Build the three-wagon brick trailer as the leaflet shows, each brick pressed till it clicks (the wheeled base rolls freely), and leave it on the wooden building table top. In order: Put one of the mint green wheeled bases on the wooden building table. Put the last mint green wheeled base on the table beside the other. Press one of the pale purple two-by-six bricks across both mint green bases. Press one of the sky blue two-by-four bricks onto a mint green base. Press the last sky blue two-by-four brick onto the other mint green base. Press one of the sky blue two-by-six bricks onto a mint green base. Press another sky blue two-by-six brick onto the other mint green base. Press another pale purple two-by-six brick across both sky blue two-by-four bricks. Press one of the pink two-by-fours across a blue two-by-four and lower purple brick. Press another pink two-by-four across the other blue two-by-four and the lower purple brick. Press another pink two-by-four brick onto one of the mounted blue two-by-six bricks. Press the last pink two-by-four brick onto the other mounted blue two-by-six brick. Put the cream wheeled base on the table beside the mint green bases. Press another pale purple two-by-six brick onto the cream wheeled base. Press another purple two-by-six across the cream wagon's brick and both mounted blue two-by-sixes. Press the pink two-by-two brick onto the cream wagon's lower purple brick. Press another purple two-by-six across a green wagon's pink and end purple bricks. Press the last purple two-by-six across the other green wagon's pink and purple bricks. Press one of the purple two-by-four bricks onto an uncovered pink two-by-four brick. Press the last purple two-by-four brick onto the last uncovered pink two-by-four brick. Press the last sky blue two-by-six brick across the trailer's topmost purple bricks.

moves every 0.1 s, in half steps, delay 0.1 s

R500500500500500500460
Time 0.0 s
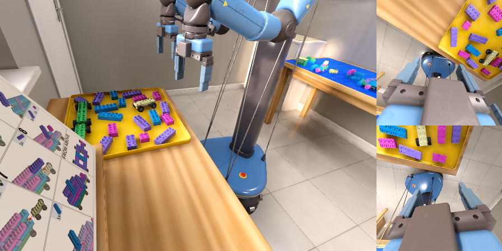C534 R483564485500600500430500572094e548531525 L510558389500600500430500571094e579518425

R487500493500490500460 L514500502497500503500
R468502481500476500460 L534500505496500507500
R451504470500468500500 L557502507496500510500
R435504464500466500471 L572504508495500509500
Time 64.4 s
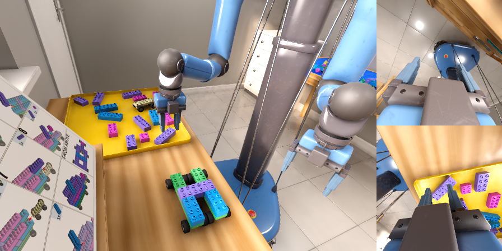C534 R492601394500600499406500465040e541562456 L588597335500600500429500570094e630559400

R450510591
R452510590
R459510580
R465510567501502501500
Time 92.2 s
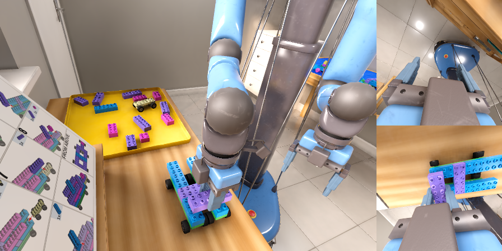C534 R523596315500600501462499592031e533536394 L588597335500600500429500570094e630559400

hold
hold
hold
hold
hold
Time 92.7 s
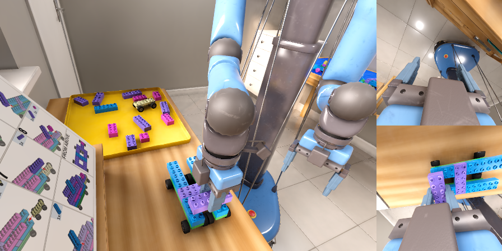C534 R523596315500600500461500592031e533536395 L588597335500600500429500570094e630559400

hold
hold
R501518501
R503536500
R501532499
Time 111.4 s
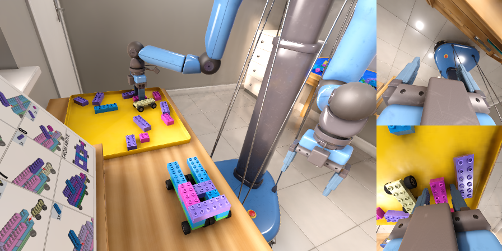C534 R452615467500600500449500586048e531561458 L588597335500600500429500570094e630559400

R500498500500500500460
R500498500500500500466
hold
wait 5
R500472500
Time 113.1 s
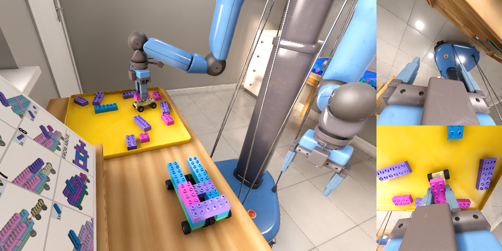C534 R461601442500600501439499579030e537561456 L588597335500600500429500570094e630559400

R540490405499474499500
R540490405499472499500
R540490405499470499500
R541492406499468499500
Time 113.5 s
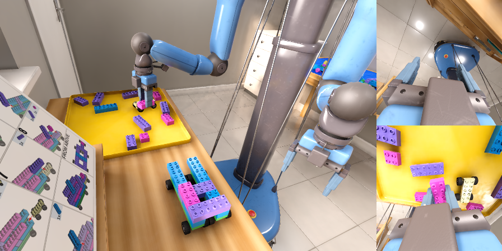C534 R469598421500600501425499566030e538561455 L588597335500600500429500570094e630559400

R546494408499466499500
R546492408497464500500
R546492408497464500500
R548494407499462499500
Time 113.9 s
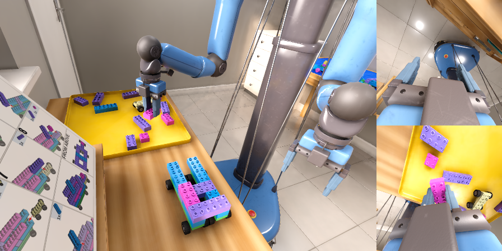C534 R479596401500600500410499544030e535561451 L588597335500600500429500570094e630559400

R550494409499462499500
R551494410499464499500
R553496412500464500500
R556496412500464500500
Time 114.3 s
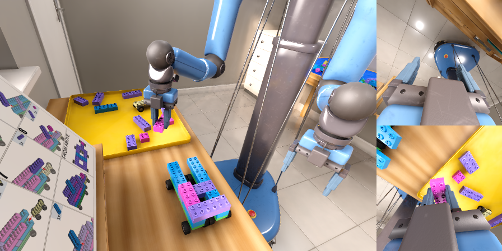C534 R491595381500600500401500517030e532560443 L588597335500600500429500570094e630559400

R557496413499464499500
R557496413499466499500
R557496413499468499500
R558496414499470499500
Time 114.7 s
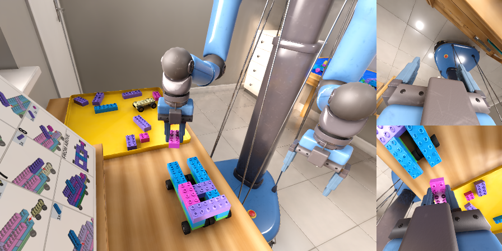C534 R503594361500600501400500490030e532557431 L588597335500600500429500570094e630559400

R561498417499474499500
R560500419499476499500
R557500422500478500500
R552500433500482500500
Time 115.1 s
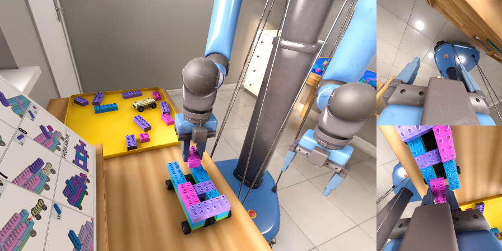C534 R517594343500600501404500471030e533552417 L588597335500600500429500570094e630559400

R543502444499486499500
R532506456497492500500
R524506467497496500500
R513502481499498499500
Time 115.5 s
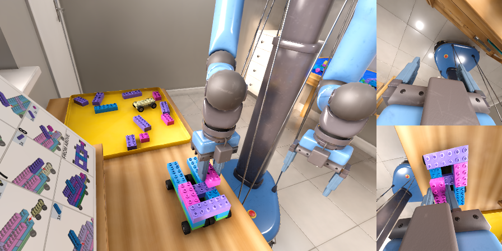C534 R526595331500600500407500462030e535548409 L588597335500600500429500570094e630559400

R504500496500498500500
R500500500
hold
hold
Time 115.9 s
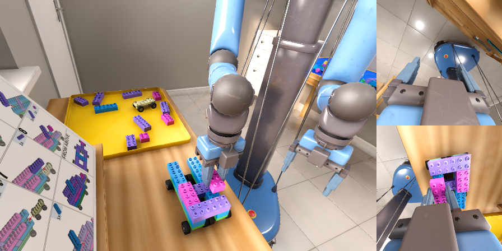C534 R526595330500600500408500461030e536547408 L588597335500600500429500570094e630559400

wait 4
R500514500
R501528499
R501526499
R501518496
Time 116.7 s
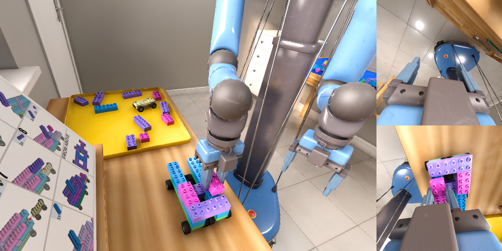C534 R527599330500600500408500461030e536547409 L588597335500600500429500570094e630559400

R503512497
R501510499
R499508501
R496506501
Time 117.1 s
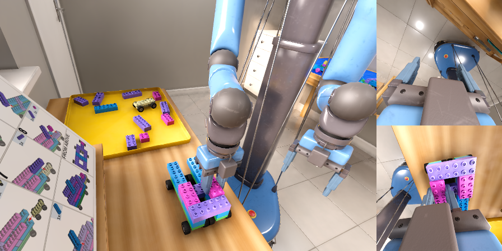C534 R527602329500600500408500461030e536547408 L588597335500600500429500570094e630559400

R497512503
R499518504503500500500
R500528508
R500534511
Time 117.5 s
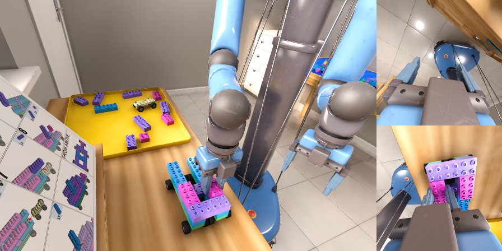C534 R527603329500600500408500461030e536547408 L589597335500600500429500570094e630559400

R502530510
R500530508504500499500
hold
hold
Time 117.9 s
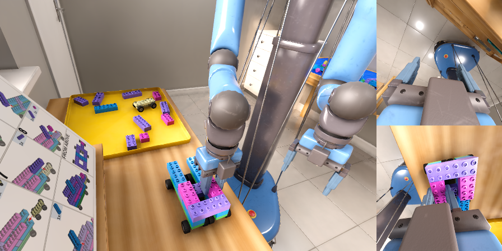C534 R527603330500600500408500461030e536547408 L589597336500600500429500570094e630559400

hold
R500514503503500500500
R500502500500500500510
R500500497
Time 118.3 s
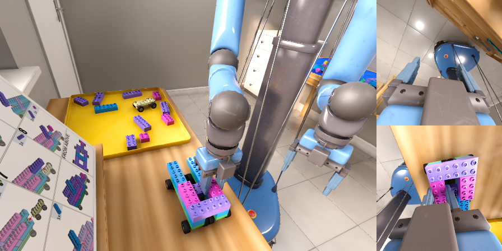C534 R527603330500600500408500461030e536548409 L589597335500600500429500570094e630559400

hold
R500498500
R501494501
R500478500
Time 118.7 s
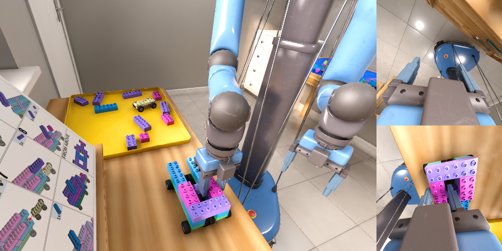C534 R527603329500600500408500461040e536547408 L588597335500600500429500570094e630559400

R496464504
R473470527
R448484553
R432492567
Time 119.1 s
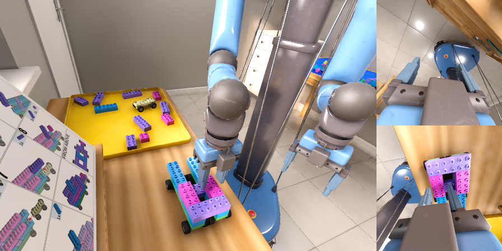C534 R523597333500600500408500461040e534550413 L588597335500600500429500570094e630559400

R423498573
R422500574
R425502577
R426502579
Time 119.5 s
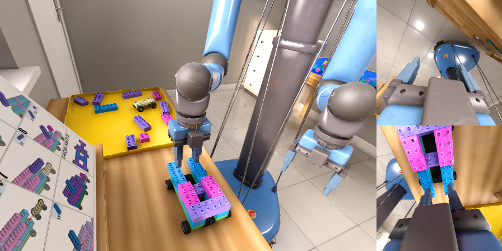C534 R504596352500600500408500461040e530555425 L588597335500600500429500570094e630559400

R429502581
R432502584
R435504587
R439504588
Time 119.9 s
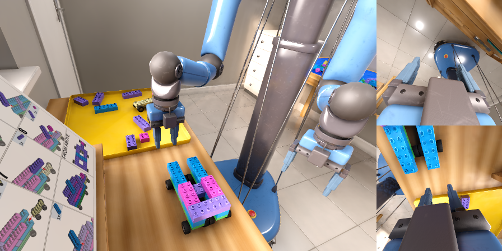C534 R488597371500600500408500461040e529558437 L588597335500600500429500570094e630559400

R443504593
R449504595
R455506598501502501500
R459506599
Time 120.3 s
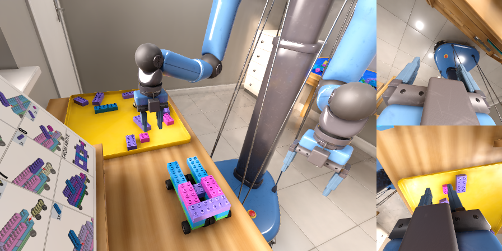C534 R478598389500600500408500462040e531560447 L588597335500600500429500570094e630559400

R464506602
R472506604
R476506605
R483508606
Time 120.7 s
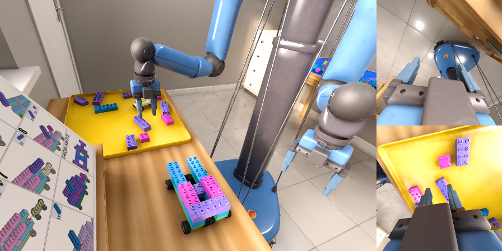C534 R471599412500600499407500462040e537561454 L588597335500600500429500570094e630559400

R487508608
R493508608
R497508609
R500508609
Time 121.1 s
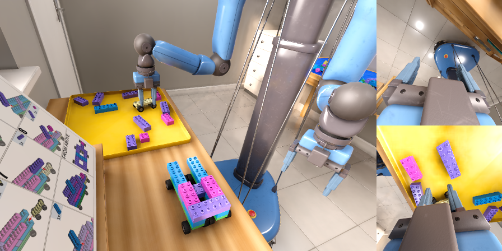C534 R469601436500600499407500462040e544561458 L588597335500600500429500570094e630559400

R504510607
R507510607
R510512605
R508512592
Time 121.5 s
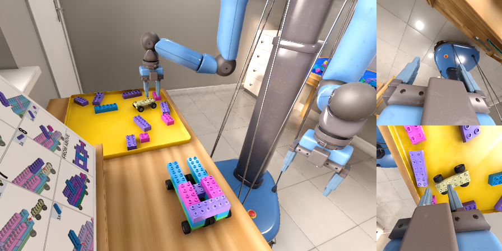C534 R470603460500600499407500462040e548561456 L588597335500600500429500570094e630559400

R507510576
R502510561
R499512544
R499508524
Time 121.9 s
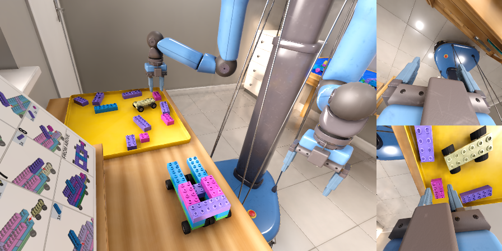C534 R471605475500600499407500462040e547561455 L588597335500600500429500570094e630559400

hold
hold
hold
R500500500500502500500
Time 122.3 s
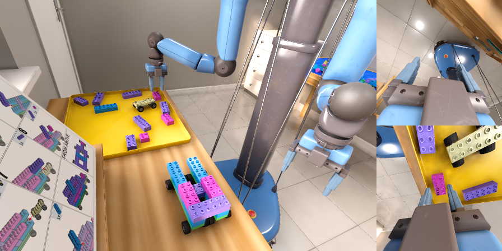C534 R471606477500600500407500462040e547561455 L588597335500600500429500570094e630559400

hold
hold
R499512501
R499524501
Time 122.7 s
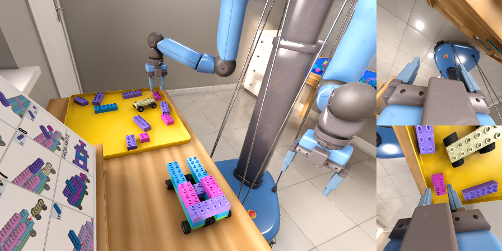C534 R471606477500600500407500463040e547561455 L588597335500600500429500570094e630559400

R500532500
R500534500
R500528500
R500520500
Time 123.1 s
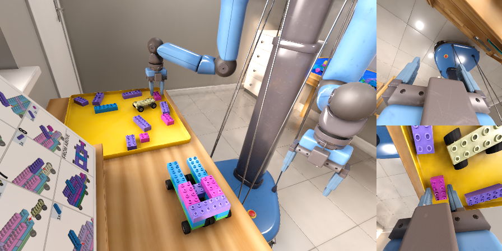C534 R471614478500600500407500463040e547561455 L588597335500600500429500570094e630559400

R500510500
hold
hold
R500498500500500500460
hold
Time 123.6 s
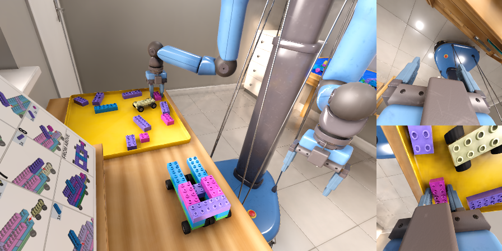C534 R471615478500600500407500463040e548561455 L588597335500600500429500570094e630559400

R500500500
hold
hold
hold
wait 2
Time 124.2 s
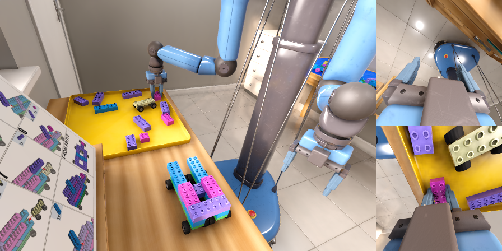C534 R471615477500600500407500463031e548561455 L588597335500600500429500570094e630559400

R500476500
R500452494
R494448469
R487454439
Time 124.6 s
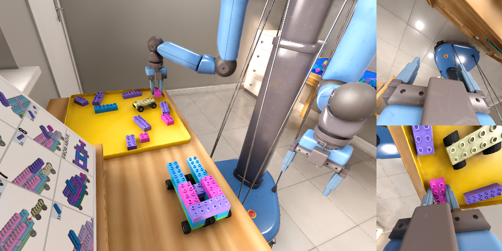C534 R471607475500600500407500463031e547561455 L588597335500600500429500570094e630559400

R478464417
R475472403
R475478397
R476482396
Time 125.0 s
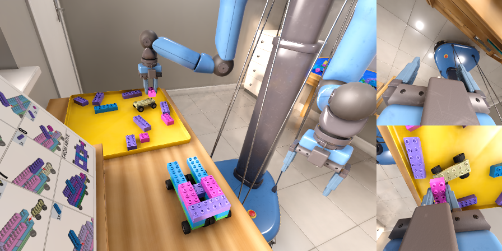C534 R465600454500600501407500463031e543562457 L588597335500600500429500570094e630559400

R480484394
R482486393
R489488391
R494490391
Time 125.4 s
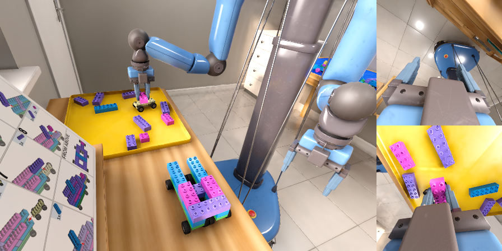C534 R462597427500600501407500463031e534561455 L588597335500600500429500570094e630559400

R500490391499498499500
R507492392
R516492392
R521494392
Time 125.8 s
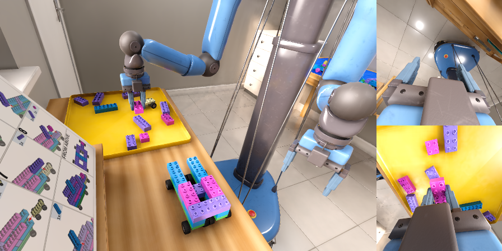C534 R463595407500600501407500462030e527560448 L588597335500600500429500570094e630559400

R527494395
R536494398
R544496400
R548498402
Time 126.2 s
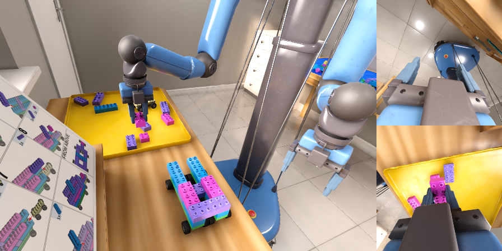C534 R471594384500600501407500462030e524558439 L588597335500600500429500570094e630559400

R554498405497498500500
R561498409
R565500413
R567500414
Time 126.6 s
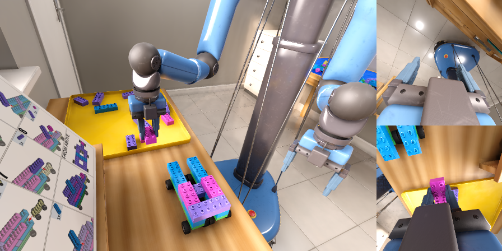C534 R484594363500600500408500461030e524556429 L588597335500600500429500570094e630559400

R568502419
R568502421
R561504431
R552504444
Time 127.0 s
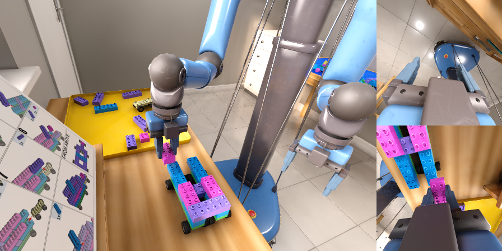C534 R500595345500600500408500461030e527552419 L588597335500600500429500570094e630559400

R540506456
R528508466
R514504483
R504500496
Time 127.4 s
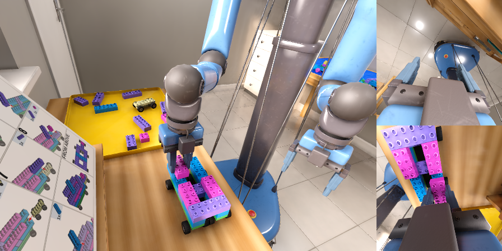C534 R505596339500600500408500461030e528550414 L588597335500600500429500570094e630559400

hold
hold
hold
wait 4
R500514500
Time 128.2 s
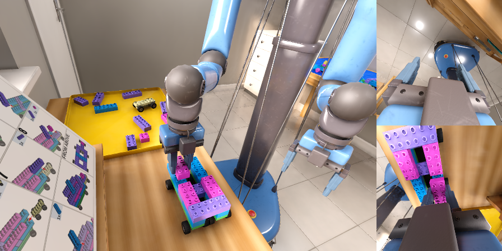C534 R505596339500600500408500461030e528550414 L588597335500600500429500570094e630559400

R501528499
R501526496
R501518496
R503512497
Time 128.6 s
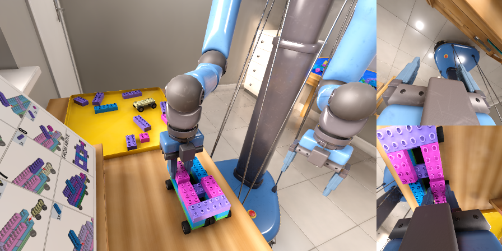C534 R506602338500600500408500461030e528550414 L588597335500600500429500570094e630559400

R501510499
R499508501
R497506500501500501500
R499512501
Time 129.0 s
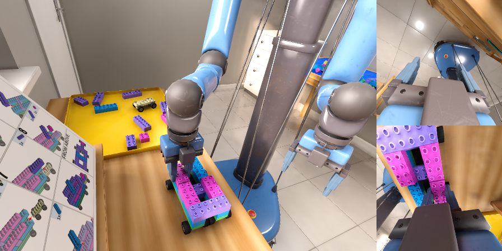C534 R506603338500600500408500461030e528550414 L588597335500600500429500570094e630559400

R500520506503500500500
R500528508
R502534510504500499500
R502530510
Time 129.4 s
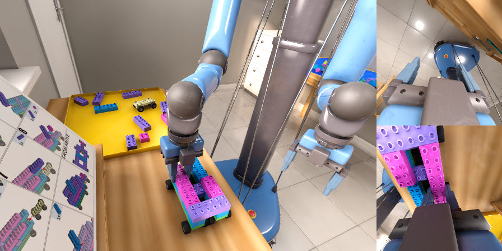C534 R506604338500600500408500461030e528550414 L589597335500600500429500570094e630559400

R502530510
hold
hold
hold
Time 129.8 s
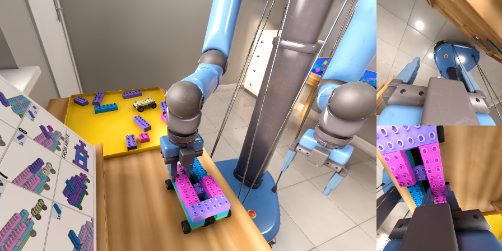C534 R506604338500600500408500461030e528550414 L589597335500600500429500570094e630559400

hold
R501516504501500499500
R500502500500500500510
R500500497
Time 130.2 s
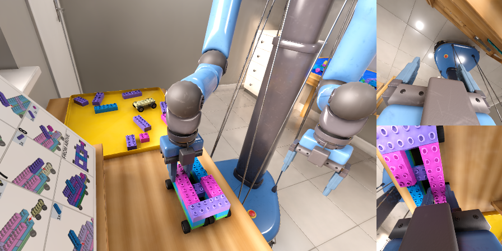C534 R506604338500600500408500461030e528550414 L588597335500600500429500570094e630559400

hold
hold
hold
hold
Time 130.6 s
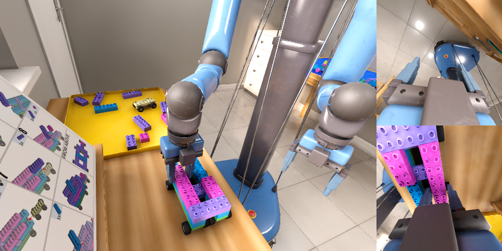C534 R506604338500600500408500461040e528550414 L588597335500600500429500570094e630559400

R500496500
R500478500
R500460506500500500512
R495460531
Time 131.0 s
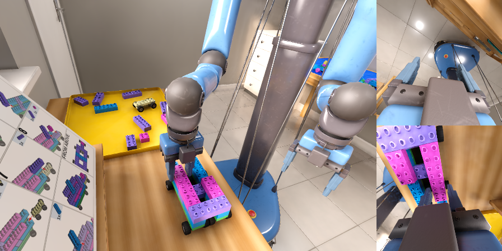C534 R506599338500600500408500461040e528550414 L588597335500600500429500570094e630559400

R488470564500498500500
R484482585
R483494598500498500500
R481502602501496499500
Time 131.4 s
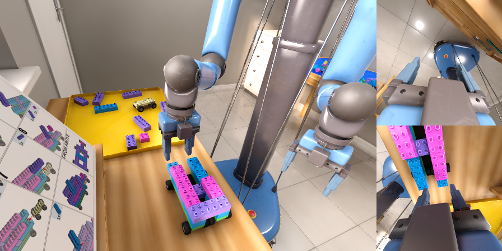C534 R502594356500600499408499460052e530556428 L588597335500600500429500570094e630559400

R481506602503494500500
R480508601501494501500
R481510602500494500500
R481512602501494499500
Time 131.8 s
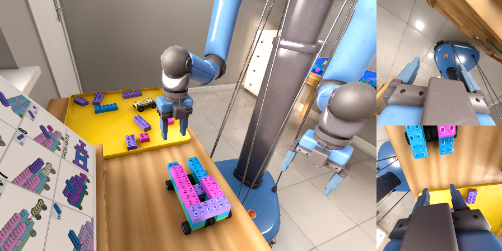C534 R498596378500600499410500456052e535561446 L588597335500600500429500570094e630559400

R481514602503494500500
R481516599501494501500
R481518599
R481520599501496501500
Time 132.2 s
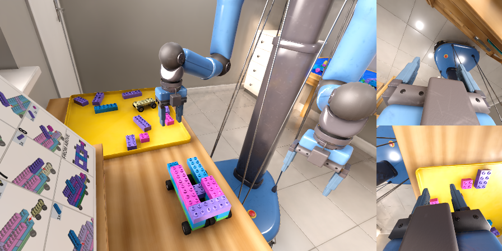C534 R494600403500600500412500452052e543561460 L588597335500600500429500570094e630559400

R483520595501494501500
R484520582
R487520568501496501500
R489518551
